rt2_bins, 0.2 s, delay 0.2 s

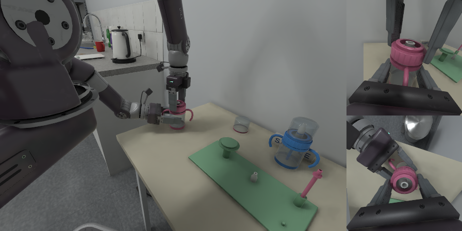R 471 -281 111, 0 0 -100, 98 -21 0, 68. L 471 -281 54, 33 -93 -18, -94 -34 -1, 66. Base. Camera -95 -421 399, 83 23 -51, 27 -96 0

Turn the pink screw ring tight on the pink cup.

0 127 128 128 128 128 46 86 128 128 128 128 128 128 92 128 128 128
